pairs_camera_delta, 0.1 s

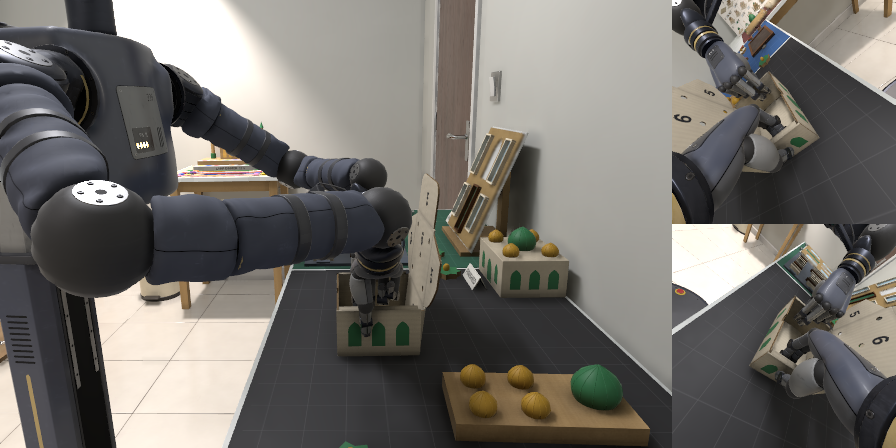R 44 153 738, 2 96 26, 0 -26 97, 4, tips 15 38 122, 23 57 123, 5 57 123, -10 43 56, -22 42 51. L 50 121 896, 5 98 21, 7 -22 97, 3, tips 16 -38 123, 23 -57 123, 7 -56 122, -10 -44 55, -22 -41 51. Base. Camera 378, -2 -97 -24

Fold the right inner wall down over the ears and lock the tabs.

R: position x=+1 y=+8 z=+5 rotation rx=+0.1 ry=-0.2 rz=+0.1 grip=-4 thumb thumb_x=+0 thumb_y=+14 thumb_z=-5 index index_x=+0 index_y=-1 index_z=+0 middle middle_x=+0 middle_y=-1 middle_z=+0 ring ring_x=+0 ring_y=-1 ring_z=+0 little little_x=+0 little_y=+0 little_z=+0 | L: position x=-1 y=+14 z=+5 rotation rx=+0.2 ry=-0.6 rz=+1.5 grip=-3 thumb thumb_x=+5 thumb_y=-35 thumb_z=-19 index index_x=-2 index_y=+12 index_z=-5 middle middle_x=-2 middle_y=+12 middle_z=-6 ring ring_x=+0 ring_y=+0 ring_z=+1 little little_x=+1 little_y=+0 little_z=-1 | base forward=+0 left=+0 turn_left=+0.0
